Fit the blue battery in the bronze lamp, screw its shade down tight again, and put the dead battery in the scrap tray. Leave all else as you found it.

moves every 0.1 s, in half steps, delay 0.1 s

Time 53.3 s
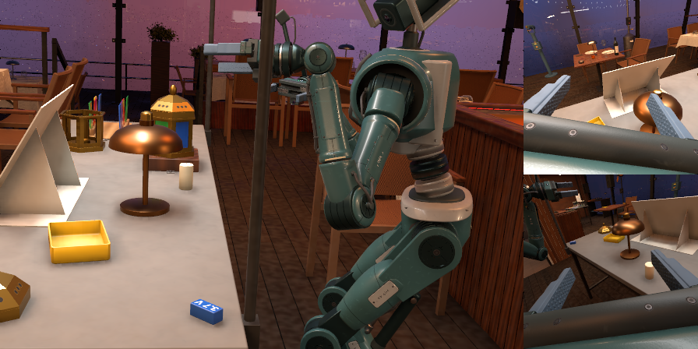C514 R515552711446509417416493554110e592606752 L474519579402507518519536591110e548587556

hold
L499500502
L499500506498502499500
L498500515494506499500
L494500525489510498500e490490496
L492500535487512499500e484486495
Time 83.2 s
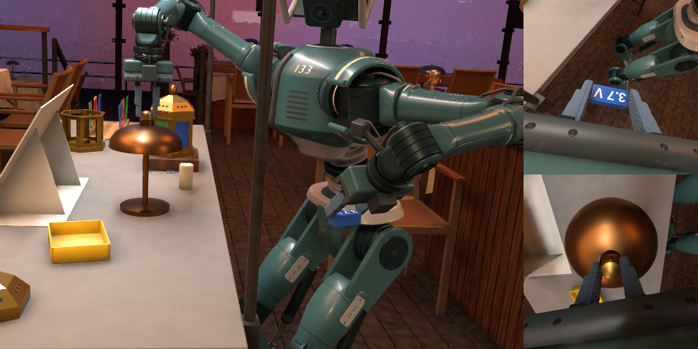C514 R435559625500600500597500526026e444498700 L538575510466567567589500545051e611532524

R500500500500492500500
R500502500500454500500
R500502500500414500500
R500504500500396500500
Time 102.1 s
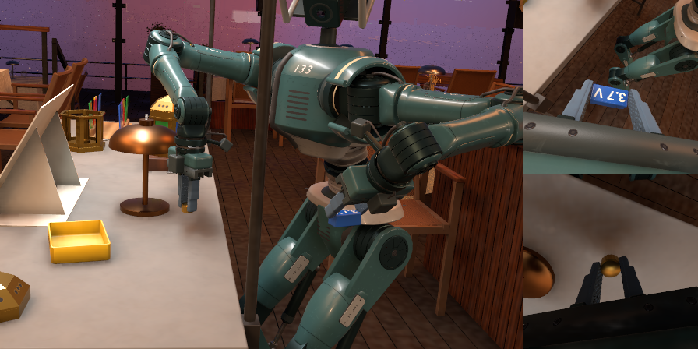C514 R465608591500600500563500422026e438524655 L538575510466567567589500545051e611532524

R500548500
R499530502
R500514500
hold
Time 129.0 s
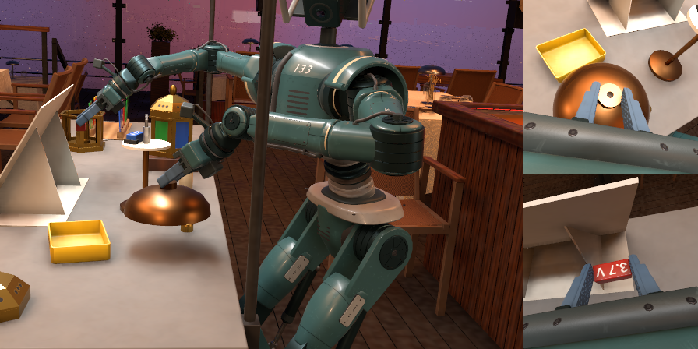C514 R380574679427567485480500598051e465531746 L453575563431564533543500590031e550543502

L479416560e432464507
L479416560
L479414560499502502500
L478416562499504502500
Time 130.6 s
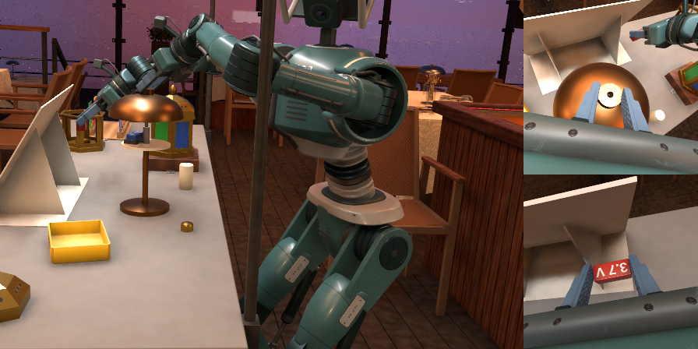C514 R380574679427567485480500598051e465531747 L431546625433564538549500587031e494523535

L503540499
L501530498
L500518500
L500504500
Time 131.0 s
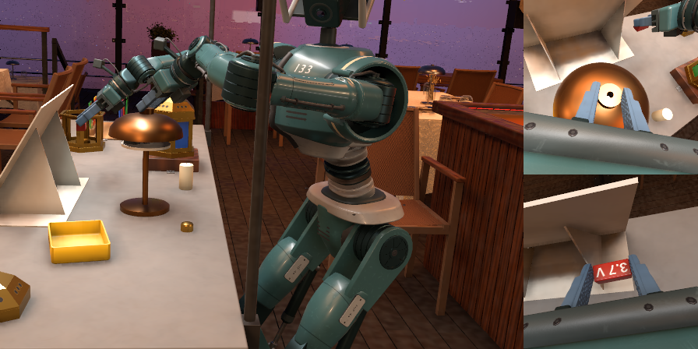C514 R380574678427567485480500598051e465531747 L431555625433564538549500587031e494527534

hold
hold
hold
L500510500
L500522500
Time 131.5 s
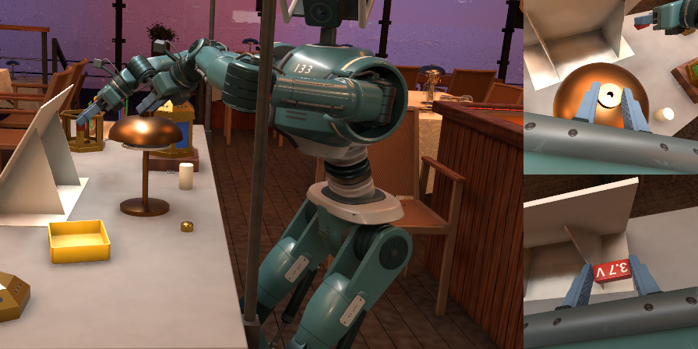C514 R380574679427567485480500598051e465531746 L431555625433564538549500587031e494528534

L502528501
L502526501
L500516500
L500506500500500500521
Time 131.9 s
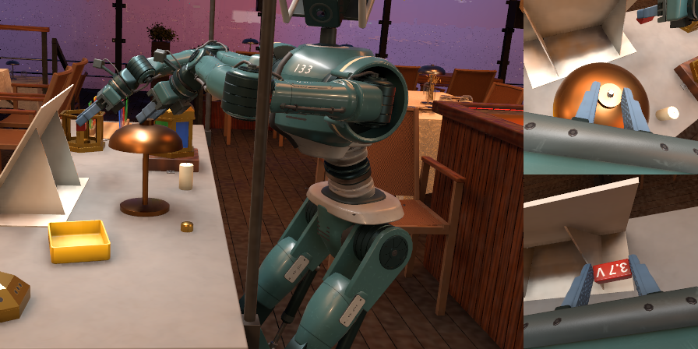C514 R380574678427567485480500598051e465531746 L431560625433564538549500587031e494531534

hold
hold
hold
hold
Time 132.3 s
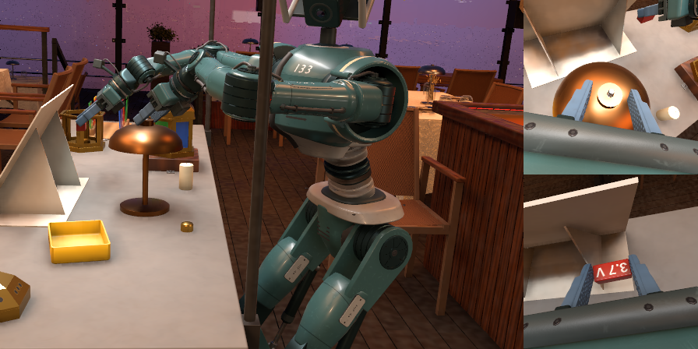C514 R380574679427567485480500598051e465531747 L431561625433564538549500587052e494531534

hold
L500496500
L500478500
L502462497499500497492
L516464477499494490500
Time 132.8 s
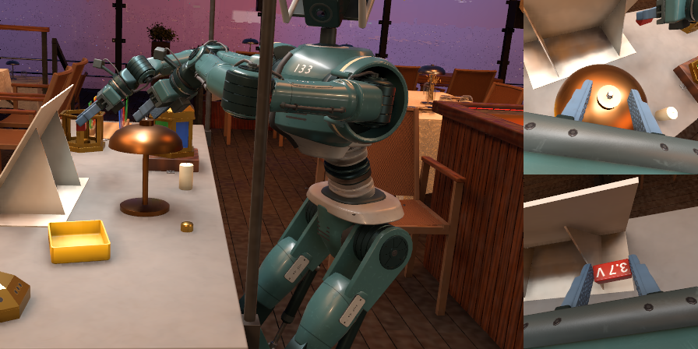C514 R380574679427567485480500598051e465531746 L432556624433564538549500587047e494529534

L532476456498486485500e522464480
L543490442497480479500
L549502436497478475500
L550514435497478475500
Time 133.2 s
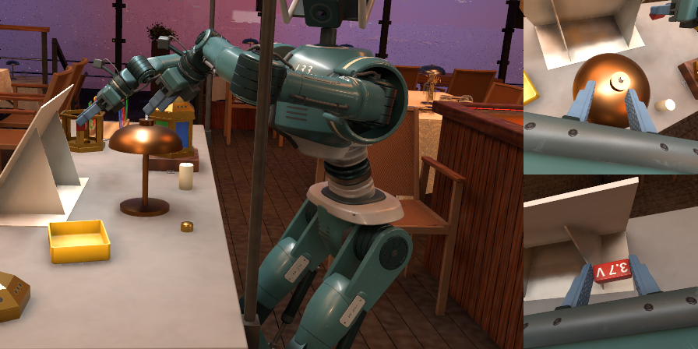C514 R380574679427567485480500598051e465532747 L440553613439574529537495593044e500523528

L549524436495478474500
L543536446495478474500
L535546458495478474500
L528554466496478472500
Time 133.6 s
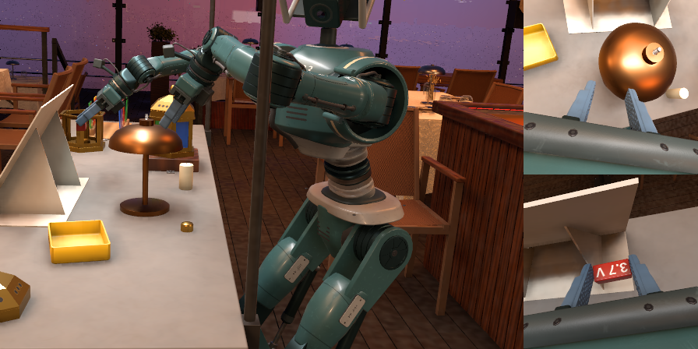C514 R380574679427567485480500598051e465532747 L450561602451585517520491598044e505523523

L525558471498478473500
L523564474497476475500
L521570478495476474500
L519574481495478474500e491524504
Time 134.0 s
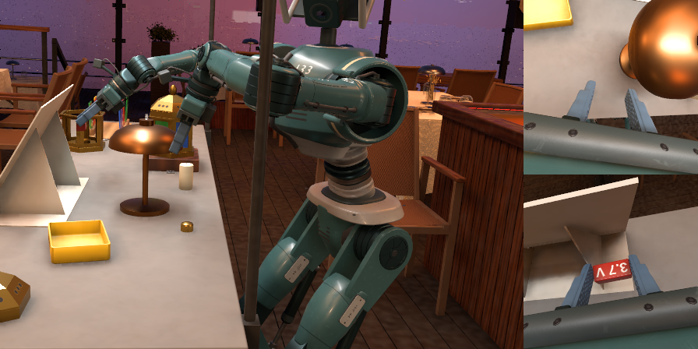C514 R380574679427567485480500598051e465532747 L455575596467594509500491600044e504528523

L519578481497478475500e491522506
L521580482497478475500e490528508
L519580484497478475500e489536510
Re500498500 L519578484497478475500
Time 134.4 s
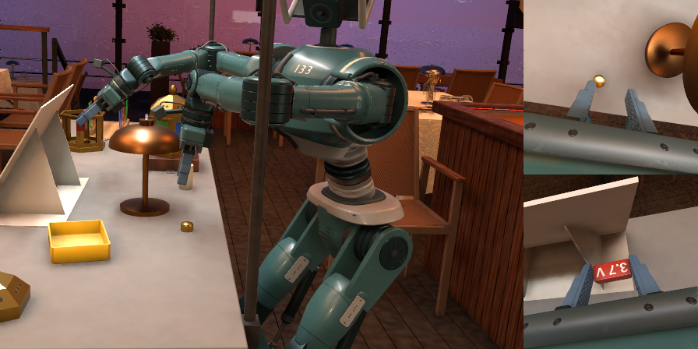C514 R380574678427567485480500598051e465532747 L459592592485599503482495598044e502534525

L517572484497478475500
L514556490498484480500
L510540492498490487500
L505518496499494494500
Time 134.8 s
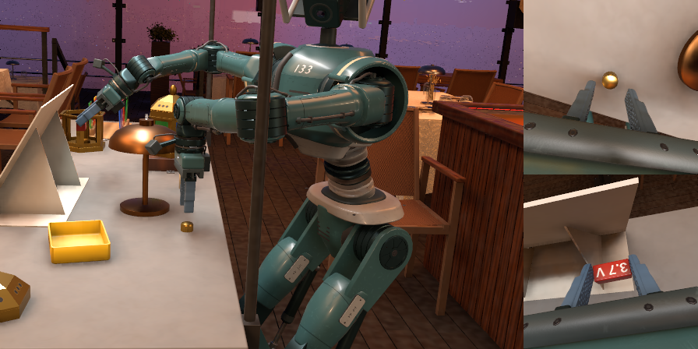C514 R380574678427567485480500598051e465531746 L462605589499600500470500595044e500540526

hold
L500500500
hold
L500504500500500500496
L501520503
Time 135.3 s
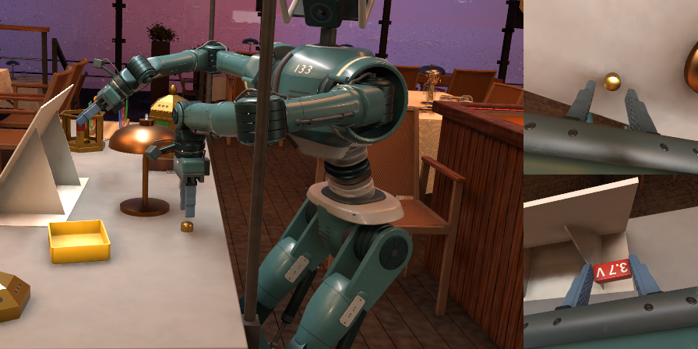C514 R380574678427567485480500598051e465531746 L462606589500600500469500595041e500541526

L500540504
L498544503
L499534502
L499518502
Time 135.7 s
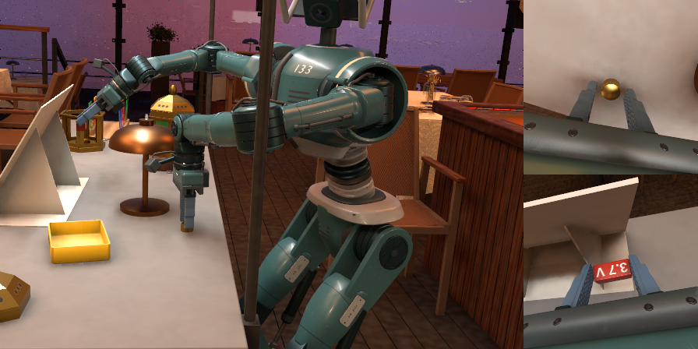C514 R380574678427567485480500598051e465531746 L462614590500600500469500595040e500545527

hold
hold
hold
L500500500500500500460
hold
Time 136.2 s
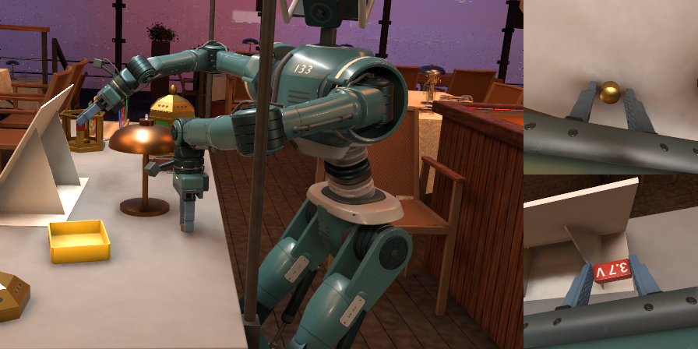C514 R380574679427567485480500598051e465531746 L462615590500600500469500595037e500546527

hold
hold
hold
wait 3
L501476498500498500500
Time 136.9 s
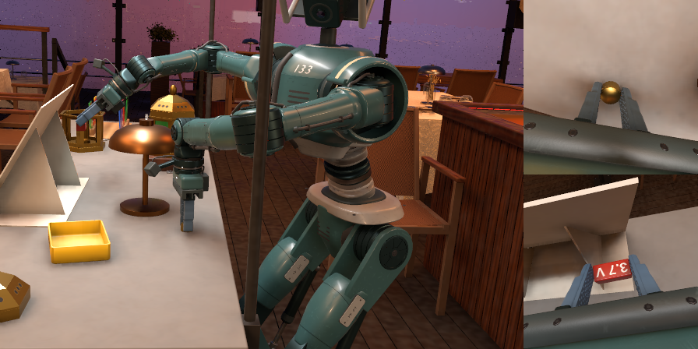C514 R380574679427567485480500598051e465531746 L462615590500600500469500595027e500546527

L501450498500494500500
L502426497500482500500
L506416494498470499500
L505408492498464499500
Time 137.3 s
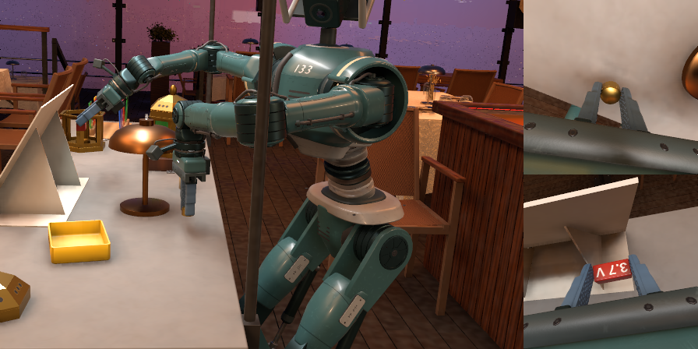C514 R380574679427567485480500598051e465531747 L462603590500600500460500591027e500541526

L506408490500462500500
L505410492500462500500
L505410492498462499500
L505410492498462499500
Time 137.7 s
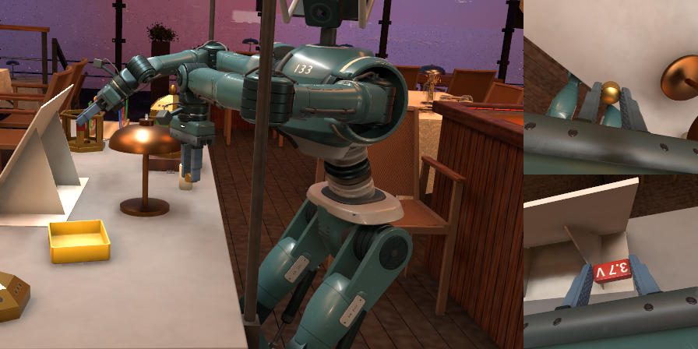C514 R380574678427567485480500598051e465531746 L464580588500600500433500574027e503529524

L504410493500462500500
L502414497500464500500
L500420500499464497500
L493430507499464497500
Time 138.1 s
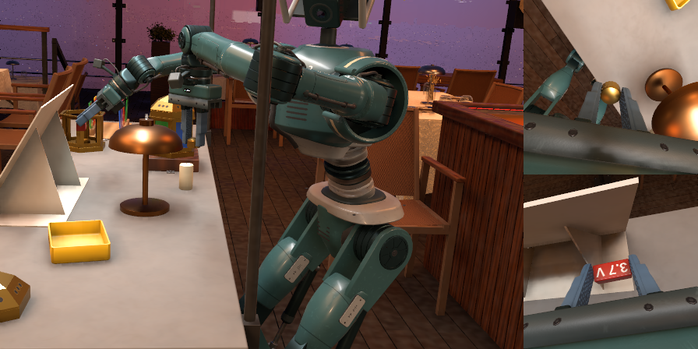C514 R380574678427567485480500598051e465531746 L465561587500600500415500552027e504519525

L486438515500462500500
L478450524499462502500
L470460533499464502500
L464472543500464500500
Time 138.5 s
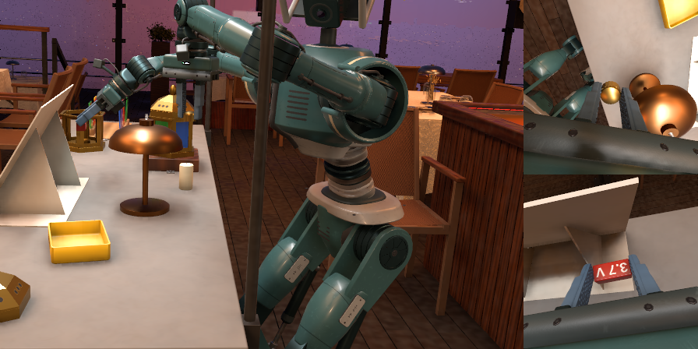C514 R380574678427567485480500598051e465531746 L460550592500600500403500526027e501511532

L457480551500462500500
L450490558500462500500
L445498565500464500500
L442504567499464502500
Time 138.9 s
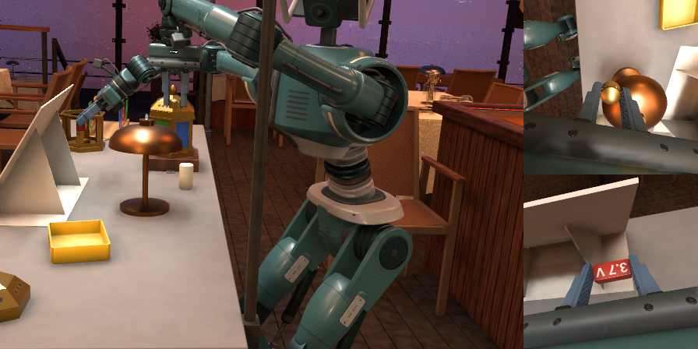C514 R380574678427567485480500598051e465531746 L450547604501600500400501498027e493507546

L441506569499462502500
L440506571501462503500
L443506568501466503500
L456504552499472502500
